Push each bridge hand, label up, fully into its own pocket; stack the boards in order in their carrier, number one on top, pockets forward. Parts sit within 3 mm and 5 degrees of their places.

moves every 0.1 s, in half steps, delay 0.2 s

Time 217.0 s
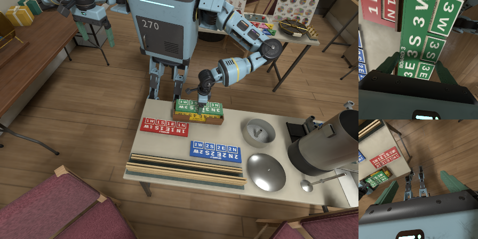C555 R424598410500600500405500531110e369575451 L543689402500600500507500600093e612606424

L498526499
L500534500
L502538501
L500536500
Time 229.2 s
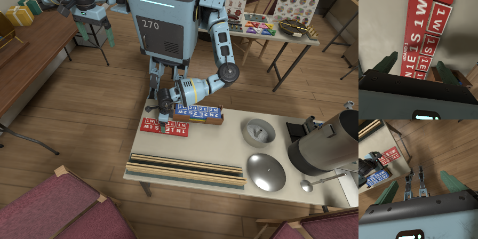C555 R424598410500600500405500531110e369575452 L493697378500600500512500599102e564623400

hold
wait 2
L500516500501500498500
L500532500504500498500
L500538500
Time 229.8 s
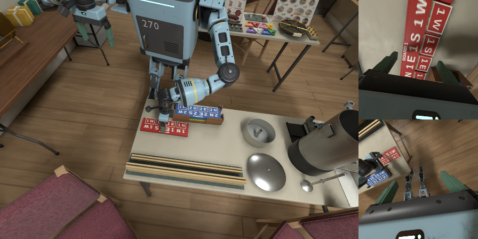C555 R424598410500600500405500531110e369575452 L493698378500600500512500599102e564624401

L498530499
L500520500
L500514500500500500500
hold
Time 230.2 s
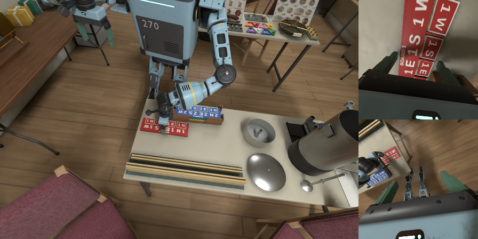C555 R424598410500600500405500531110e369575452 L493705378501600502512498599102e562626402

L500502500
hold
L501500498500500500488
hold
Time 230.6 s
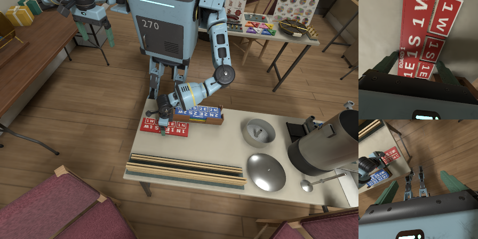C555 R424598410500600500405500531110e369575452 L493706378501600502512498599102e561627402

L500500500
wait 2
L500494500
L500486500503500499507
L501472498511500498500e495482490
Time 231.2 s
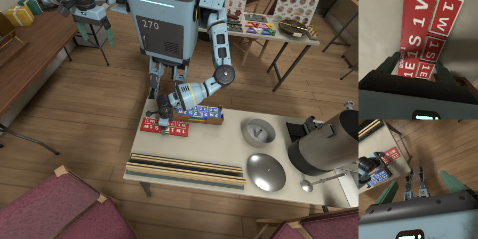C555 R424598410500600500405500531110e369575452 L493706378501600502512498599093e562627402

L500460500521500497500e488476485
L500448500520500499500
L505442503516500498500
L520436510511500498500
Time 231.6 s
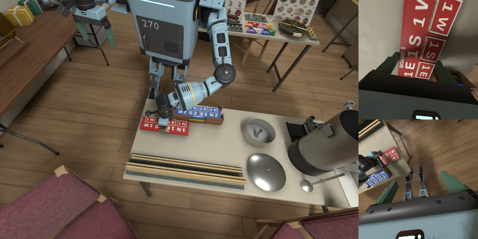C555 R424598410500600500405500531110e369575452 L493700378502599513512487598093e560623399

L534434517508498498500
L552446527506498499500
L567462536504498500500
L575478542
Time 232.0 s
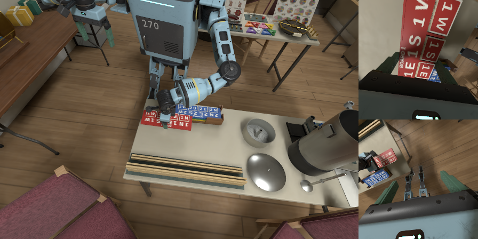C555 R424598410500600500405500531110e369575452 L498686380503598520511480597093e569617399

L578488541503498499500
L578496541500498500500
L578502541
L578506541497498501500e574476541
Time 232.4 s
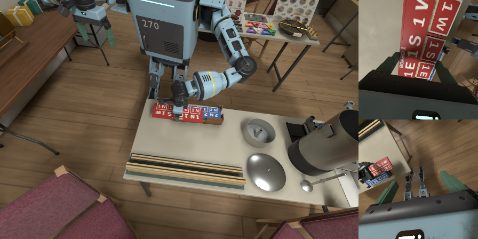C555 R424598410500600500405500531110e369575452 L515682389503598521510479597093e587614406

L574508541496498500500
L567510536493498500500
L559510531493498500500
L547512526490498501500
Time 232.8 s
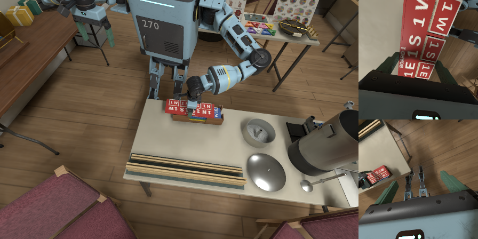C555 R424598410500600500405500531110e369575452 L532683398502598518509482598093e603609415

L535514520487500501500
L525514514481500500500
L515514507478500500500
L505508503484500502500
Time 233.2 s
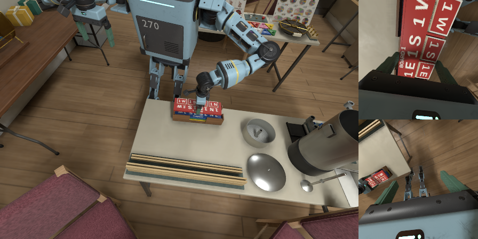C555 R424598410500600500405500531110e369575452 L542686403501600509508491599093e611606423

hold
hold
hold
hold
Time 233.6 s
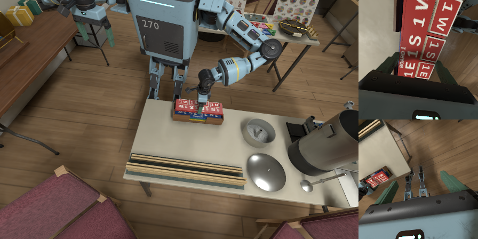C555 R424598410500600500405500531110e369575452 L543688404500600500508500600093e612606425

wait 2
L499502490
L498506482502500501500
L498510484
L498514492
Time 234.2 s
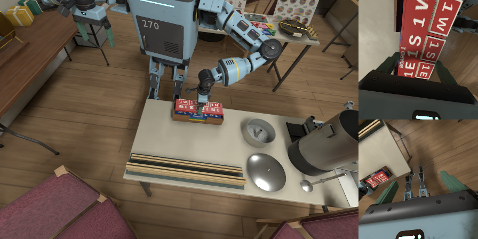C555 R424598410500600500405500531110e369575452 L543688403500600500508500600093e612606424

L498518499
L499520502
L502518501
L500514500501500498500
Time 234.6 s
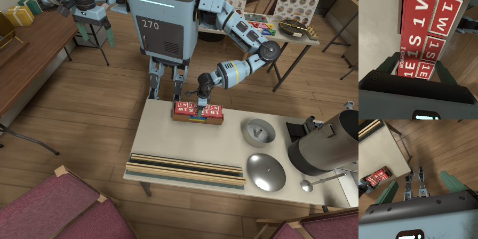C555 R424598410500600500405500531110e369575452 L542692401500600501508499600093e610608423

L500506500
L500502500500500500510
L500500500499500502509
hold
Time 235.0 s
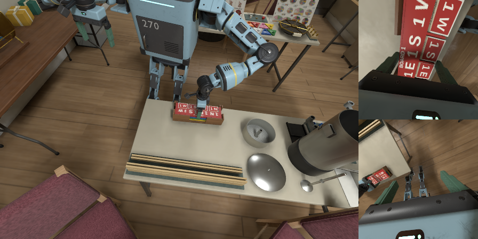C555 R424598410500600500405500531110e369575452 L542695401501600501508499600093e610609423

L500500500500500500500
hold
hold
L500480500
L501458503
